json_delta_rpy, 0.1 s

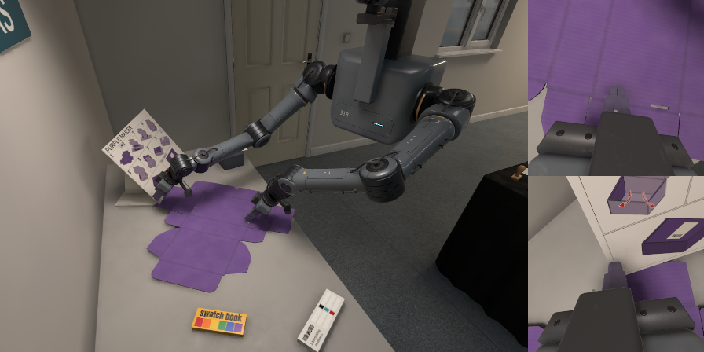R 684 -506 54, 37 -51 -78, -80 -59 1, 0. L 465 -188 20, 35 -50 -79, -82 -57 0, 0. Base. Camera 1001 453 760, -58 -60 -55, -73 68 2

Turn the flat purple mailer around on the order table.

{"left": {"grip": 0.05}}
